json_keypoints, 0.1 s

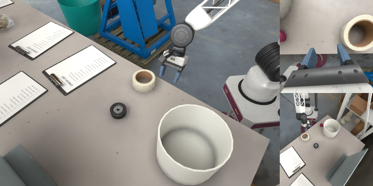R 599 87 88, 25 32 -91, 79 -61 0, 60. Camera 786 680 722, -6 -63 -78, -99 10 -1
{"arm": {"points": [569.0, 48.5, 197.6, 567.0, 111.7, 88.1, 630.2, 62.7, 87.9]}}

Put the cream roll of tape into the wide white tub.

{"arm": {"points": [575.3, 44.7, 197.6, 573.3, 107.9, 88.1, 636.5, 58.8, 87.9]}}
